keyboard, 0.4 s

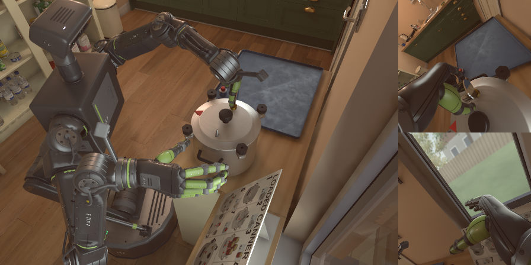R -13 487 346, 76 25 61, 65 -20 -73, 96, tips 15 -12 123, 21 106 124, 4 106 125, -13 107 122, -28 104 102. L 90 662 717, -1 100 1, -29 1 -96, 42, tips 15 -8 124, 15 -86 126, 7 -43 74, -10 -41 66, -21 -40 59. Base. Camera 898, -3 77 64, 100 4 0

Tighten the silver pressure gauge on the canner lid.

L> f2 w1 x24 thumb 1 -3 -1 index 1 5 -1 middle 0 0 -1 little 0 0 -1
